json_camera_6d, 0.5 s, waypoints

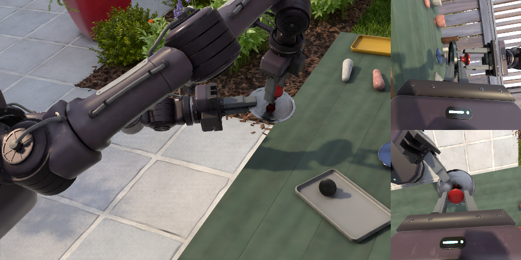R 173 -88 1266, -7 66 75, 56 -60 58, 37. L 127 -60 1300, 99 -11 -11, -15 -65 -74, 8. Camera 1662, -13 -81 -57
{"right": {"position": [0.173, -0.088, 1.266], "rotation": [-0.827, -0.458, 0.327, 0.559, -0.598, 0.575], "gripper": 0.037}, "left": {"position": [0.127, -0.060, 1.300], "rotation": [-0.005, -0.753, 0.658, -0.155, -0.650, -0.744], "gripper": 0.008}}

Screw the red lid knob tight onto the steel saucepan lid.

{"right": {"position": [0.173, -0.088, 1.266], "rotation": [-0.424, -0.702, 0.572, 0.903, -0.279, 0.327], "gripper": 0.034}, "left": {"position": [0.127, -0.060, 1.299], "rotation": [-0.005, -0.753, 0.658, -0.156, -0.649, -0.744], "gripper": 0.000}}
